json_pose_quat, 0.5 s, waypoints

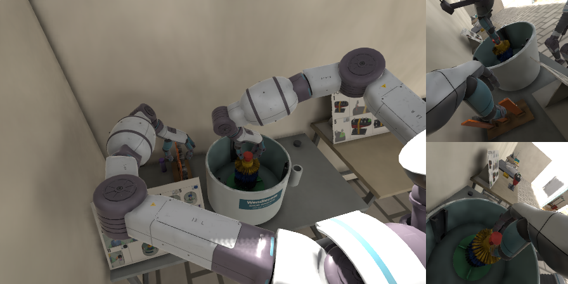R 653 151 285, 2 -1 -100, -6 -100 1, 34, tips 21 29 153, 34 83 155, 9 84 155. L 757 437 261, -1 0 -100, 2 100 0, 58, tips 22 -19 153, 33 -97 155, 9 -97 154. Base. Camera -14 474 1021, 72 -18 -67, -27 -96 -3
{"right": {"position": [0.653, 0.151, 0.285], "rotation": [0.003, 1.000, -0.029, 0.008], "gripper": 0.034, "thumb": [0.021, 0.029, 0.153], "index": [0.034, 0.083, 0.155], "middle": [0.009, 0.084, 0.155]}, "left": {"position": [0.757, 0.437, 0.261], "rotation": [0.005, -0.009, -1.000, -0.002], "gripper": 0.058, "thumb": [0.022, -0.019, 0.153], "index": [0.033, -0.097, 0.155], "middle": [0.009, -0.097, 0.154]}, "base": [0.000, 0.000, 0.000]}

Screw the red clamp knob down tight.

{"right": {"position": [0.653, 0.152, 0.286], "rotation": [0.000, 0.964, 0.266, 0.000], "gripper": 0.042, "thumb": [0.022, 0.024, 0.153], "index": [0.034, 0.089, 0.155], "middle": [0.009, 0.089, 0.155]}, "left": {"position": [0.757, 0.436, 0.261]}}
